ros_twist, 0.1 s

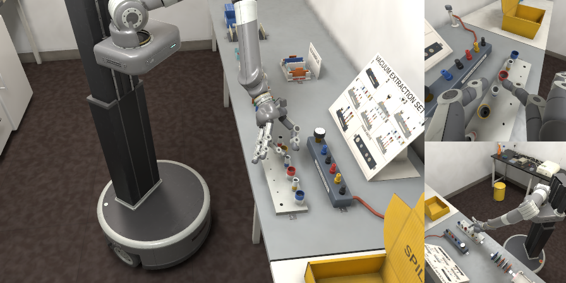R 687 26 107, 73 -37 -58, -44 -90 2, 29, tips 0 -27 176, 30 122 160, 0 25 178, -30 122 159. Base. Camera 1005 -917 1006, -42 62 -67, 84 54 -3

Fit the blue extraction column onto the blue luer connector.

twist: {linear: {x: -0.008, y: -0.005, z: -0.024}, angular: {x: 0.00, y: 0.00, z: 0.00}}
gripper: {position: 0.029}
thumb: {thumb_x: 0.000, thumb_y: 0.000, thumb_z: 0.000}
index: {index_x: 0.000, index_y: 0.000, index_z: 0.000}
middle: {middle_x: 0.000, middle_y: 0.000, middle_z: 0.000}
ring: {ring_x: 0.000, ring_y: 0.011, ring_z: -0.012}
cmd_vel: {linear: {x: 0.000, y: 0.000}, angular: {z: 0.00}}
